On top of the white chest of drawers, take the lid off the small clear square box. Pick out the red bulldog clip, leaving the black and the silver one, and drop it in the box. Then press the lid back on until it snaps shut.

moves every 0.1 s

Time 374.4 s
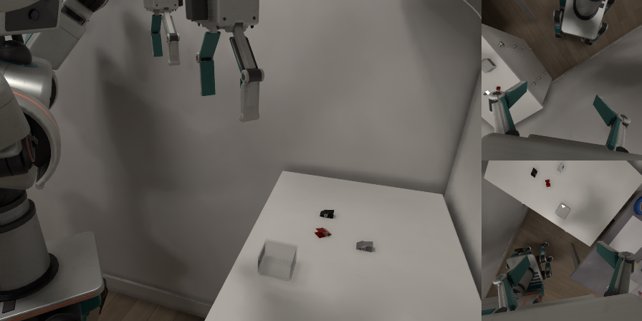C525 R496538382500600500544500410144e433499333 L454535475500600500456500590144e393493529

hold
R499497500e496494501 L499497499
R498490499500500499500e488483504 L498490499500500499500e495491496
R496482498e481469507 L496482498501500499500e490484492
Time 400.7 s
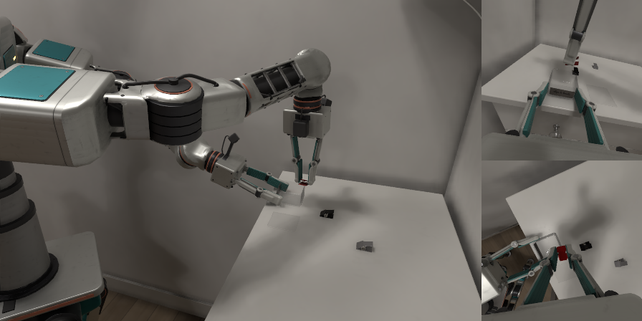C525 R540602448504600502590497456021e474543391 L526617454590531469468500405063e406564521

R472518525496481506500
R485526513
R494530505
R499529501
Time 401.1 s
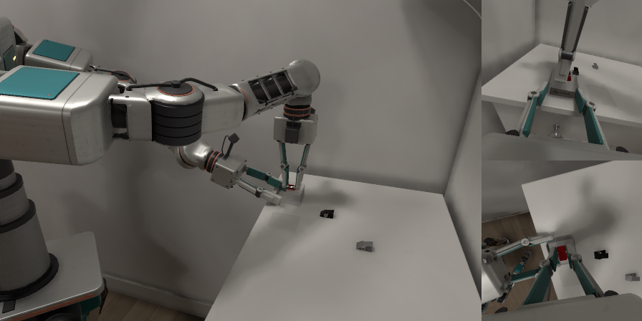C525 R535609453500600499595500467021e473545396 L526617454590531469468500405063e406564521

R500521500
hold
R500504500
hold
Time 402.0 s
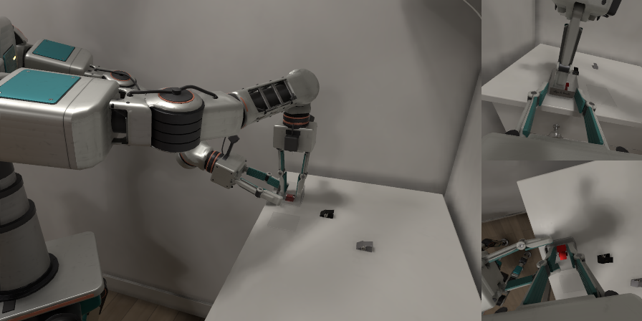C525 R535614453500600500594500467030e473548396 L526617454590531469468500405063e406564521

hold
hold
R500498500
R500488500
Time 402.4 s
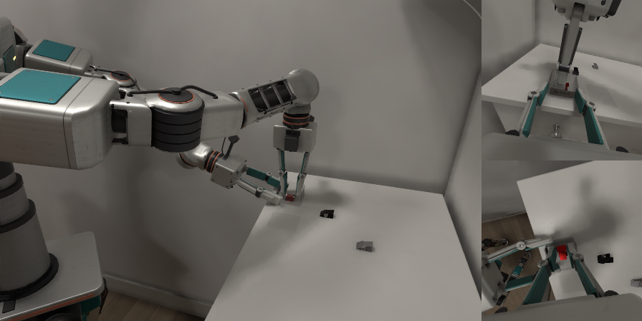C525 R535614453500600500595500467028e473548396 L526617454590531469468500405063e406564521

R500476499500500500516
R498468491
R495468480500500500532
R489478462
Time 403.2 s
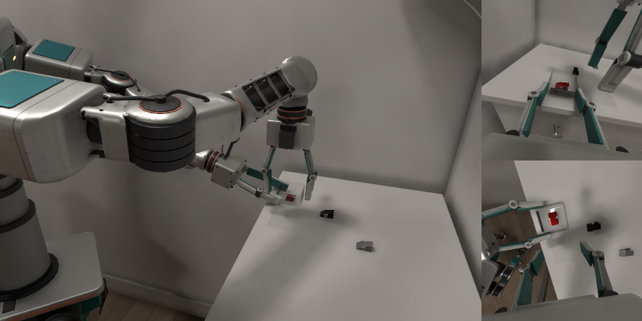C525 R530604434501600500595499467086e473545371 L526617454590531469468500405063e406564521

R491524469 L500500500
R494520482
hold
R499504497
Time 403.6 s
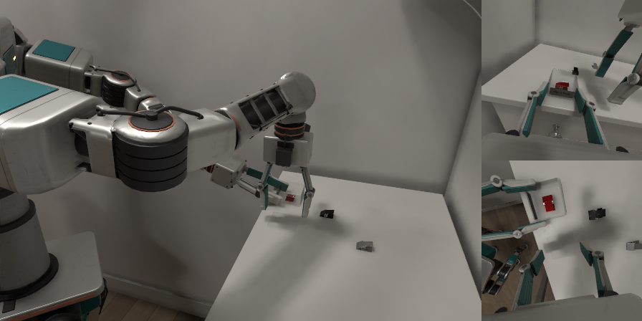C525 R527610426500600500595500467086e471548363 L526617453590531469468500405063e406564521

hold
hold
R500500500
R500501500500500500495
R500509500
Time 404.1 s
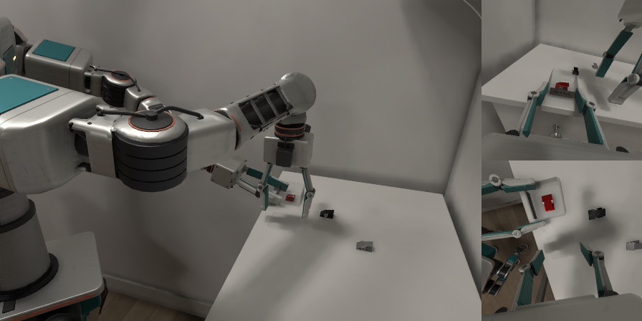C525 R527611425500600500595500467086e471548363 L526617454590531469468500405063e406564521

R500517500
R500521500
R500518500
R500512500
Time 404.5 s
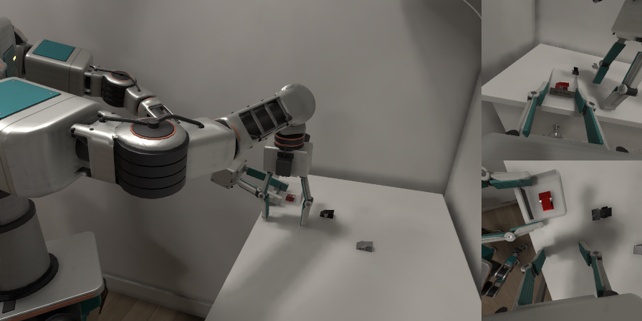C525 R527617425500600500595500467081e470551363 L526617454590531469468500405063e406564521

hold
hold
R500501500500500500481
R500500500
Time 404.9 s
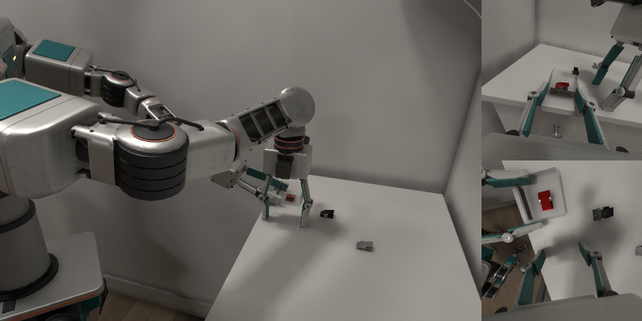C525 R527618425500600500595500467078e470552363 L526617454590531469468500405063e406564521

hold
hold
hold
hold
R501488501
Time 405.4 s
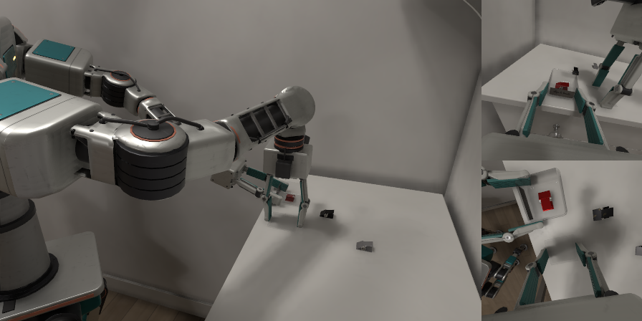C525 R527617425500600500595500467066e470552363 L526617454590531469468500405063e406564521

R501476504
R503464511
R505463519
R508472531
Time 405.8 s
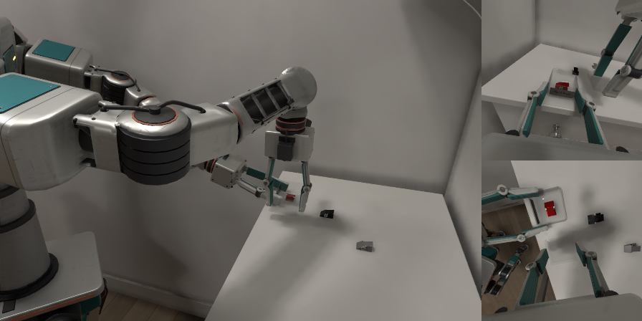C525 R528608428500600500594500467066e471547366 L526617454590531469468500405063e406564521

R512483542
R514491550
R514496552
R512503544
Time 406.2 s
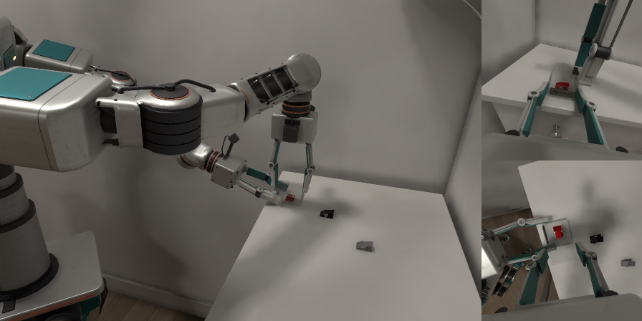C525 R533604445499600499594501467066e474543383 L526617454590531469468500405063e406564521

R509509533
R505509519
hold
hold
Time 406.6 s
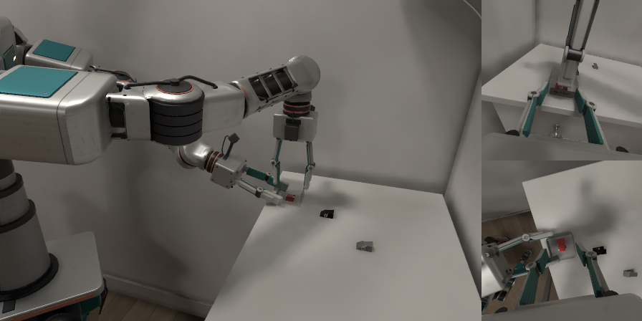C525 R534606451500600499594500467066e473544393 L526617454590531469468500405063e406564521

hold
hold
R500503500
R500507500
R500509500
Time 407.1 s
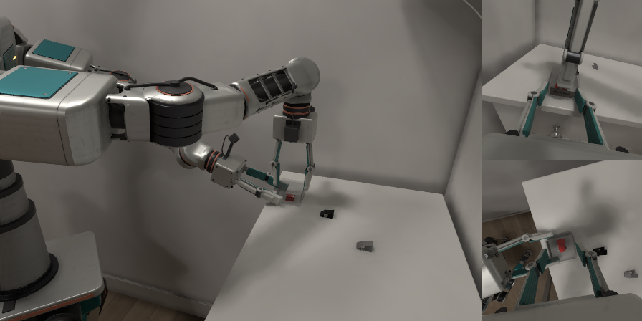C525 R534608451500600500595500467066e473544393 L526617454590531469468500405063e406564521

R500509500
R500508500
R500511500
hold
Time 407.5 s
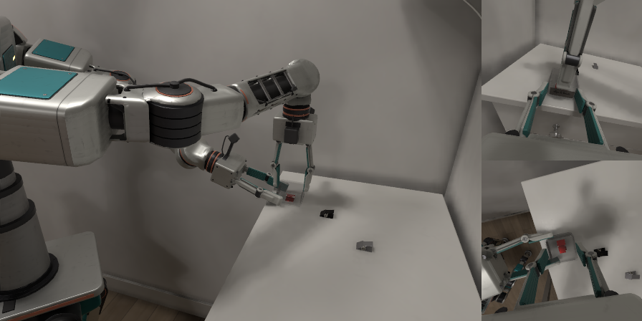C525 R534608451500600500594500467066e473545393 L526617454590531469468500405063e406564521

hold
hold
L501501500500500500500
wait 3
R500505500 L501501500500500500532
R500501500
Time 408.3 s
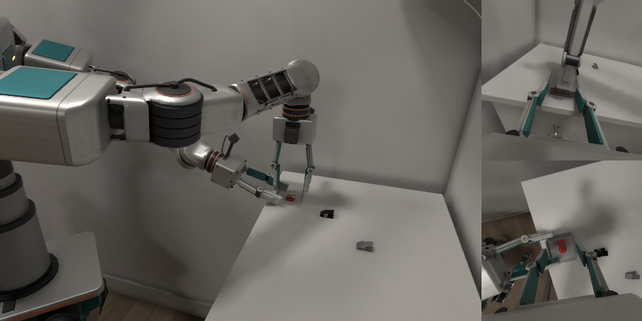C525 R534608451500600500595500467066e473545394 L526618454590531469468500405064e406564520

R500500500
L500500501
L493496503
L485493505
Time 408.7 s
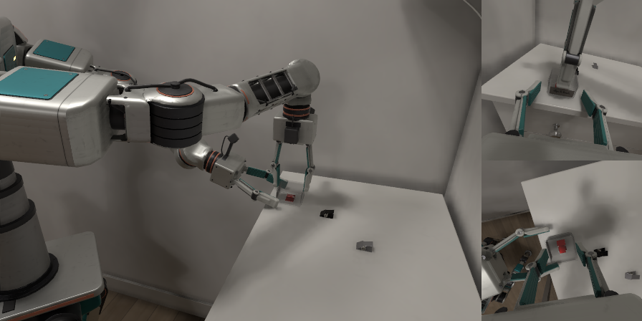C525 R534608451500600500595500467066e473545393 L525617454590531469468500405095e406564522

L481492507
R499498498 L481493507
R498492492 L486496505
R496485482
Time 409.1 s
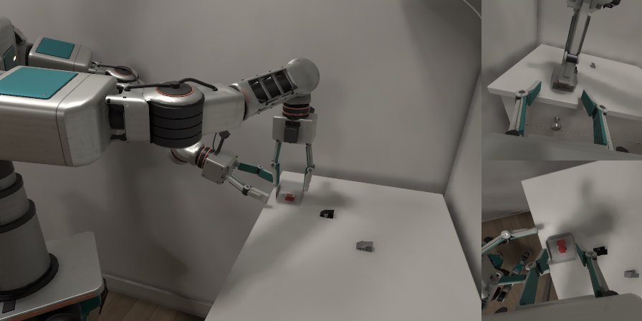C525 R534608451500600500595500467066e473545392 L520615456590531469468500405095e406561530

R493486465
R489491450
R486497438
R484500434
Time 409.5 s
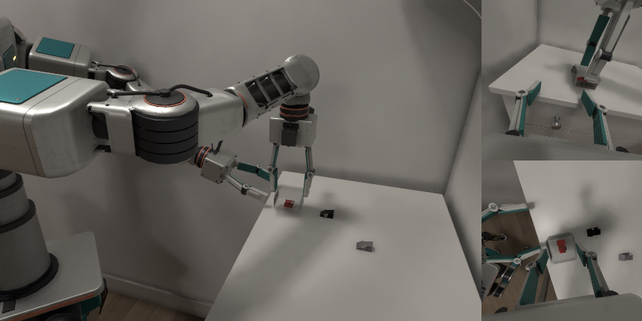C525 R531604434501600500595499467066e473544375 L519615456590531469468500405095e405561531

R484500432
R484500432
R485500432
R484500433 L500500500
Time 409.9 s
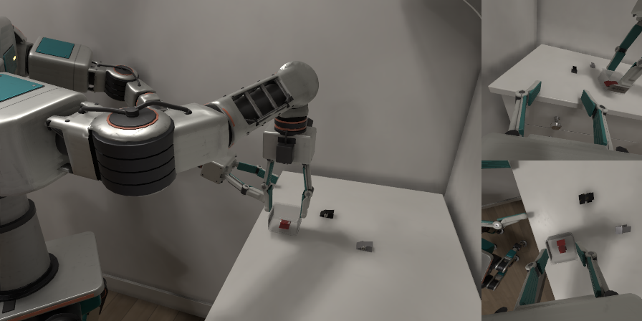C525 R526604412501600500595499467066e468544353 L519615456590531469468500405095e405561531

R484501433
R485501434
R487503443
R489506455
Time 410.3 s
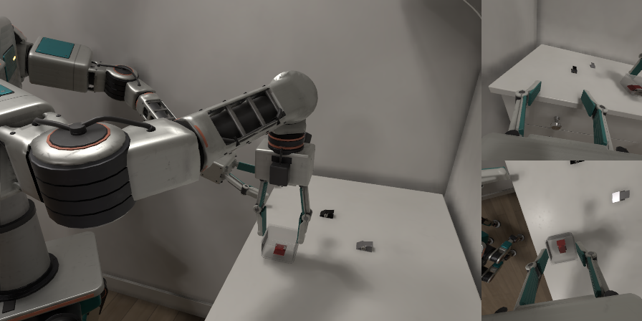C525 R521604392501600500595500467066e460544336 L519615456590531469468500405095e405561531

R493511472
R496514485
R498512494
hold
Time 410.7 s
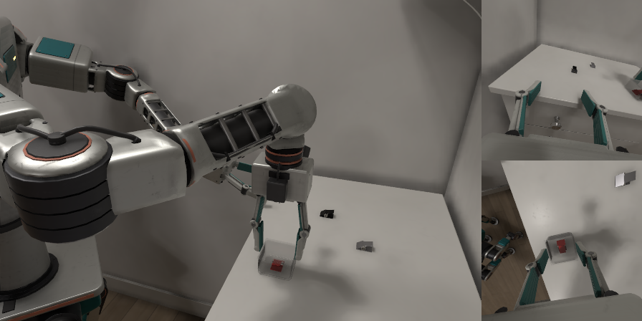C525 R520608386500600500594500467066e456544331 L519615456590531469468500405095e405561531

hold
R500501500
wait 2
R500501500500500500521
hold
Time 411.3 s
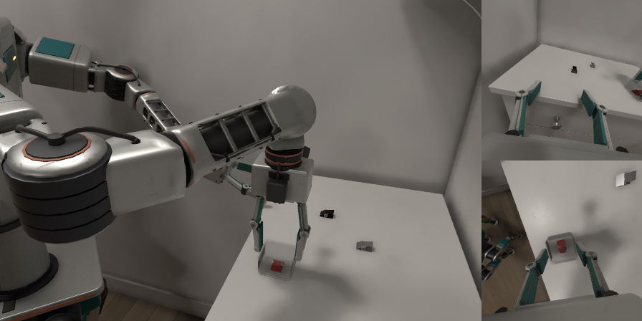C525 R520608386500600500595500467067e456544331 L519615456590531469468500405095e405561531

hold
hold
R500491500
R499475500
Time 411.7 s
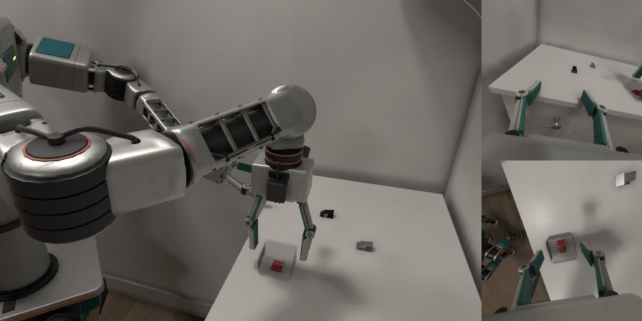C525 R520607386500600500595500467088e456544331 L519615456590531469468500405095e405561531

R493457502
R484443506
R477439508
R475443509
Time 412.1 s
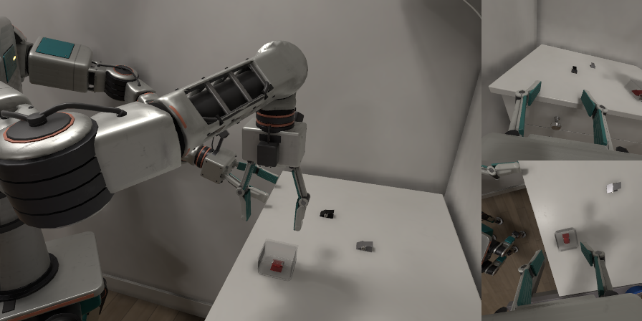C525 R516592388501600500595499467088e456539329 L519615456590531469468500405095e405561531

R479457507
R486475505
R494489502
hold
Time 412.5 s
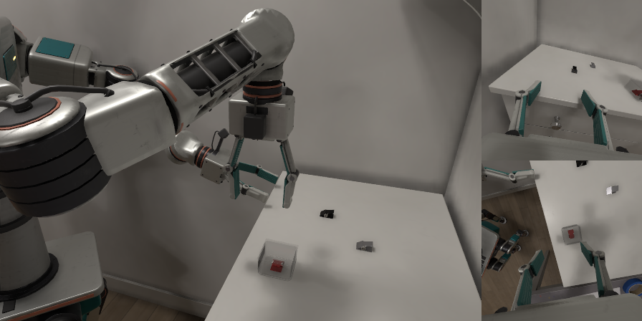C525 R510581390501600500594499467088e455535329 L519615456590531469468500405095e405561531

hold
hold
hold
hold
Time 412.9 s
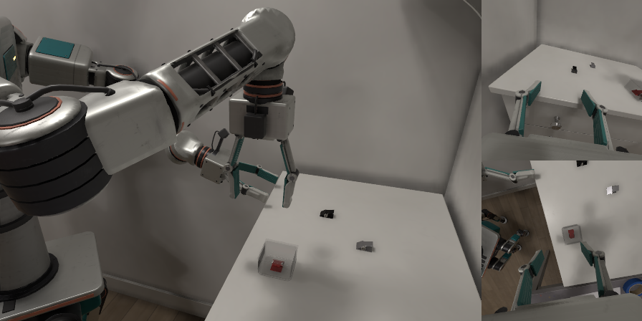C525 R510581390500600500594500467088e455535329 L519615456590531469468500405095e405561531

hold
hold
hold
hold
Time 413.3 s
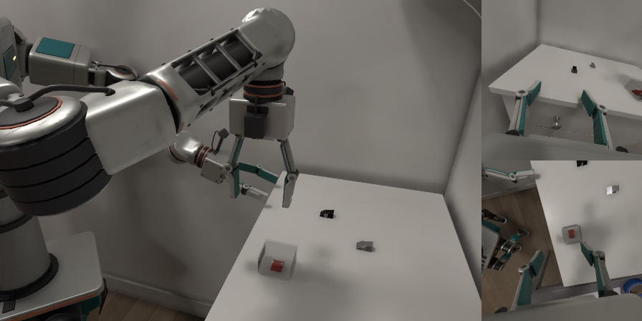C525 R510581390500600500594500467088e455535329 L519615456590531469468500405095e405561531

done
